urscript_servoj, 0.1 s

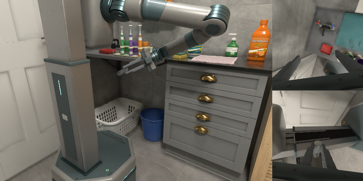R joints 61 78 -109 138 -54 55 -6, 132 -200 852, -61 69 -38, 14 -39 -91, 25. L joints 158 28 -127 94 130 -103 70, 497 262 1335, 7 31 -95, 42 -87 -25, 128. Torso joints 665. Base. Camera -654 -836 1093, 76 55 -35, 58 -81 -1
servoj([1.0655, 1.3553, -1.9093, 2.4137, -0.9471, 0.9566, -0.1005]) # right
rq_move(205) # right
servoj([2.7588, 0.4855, -2.2247, 1.6468, 2.2686, -1.8019, 1.2133]) # left
rq_move(0) # left
set_torso([0.665])
set_base([0.000, 0.000, 0.0000])

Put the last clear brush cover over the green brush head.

servoj([1.1763, 1.3480, -1.7925, 2.3782, -0.7309, 1.1348, -0.1687]) # right
rq_move(210) # right
set_base([0.000, 0.000, -0.0001])
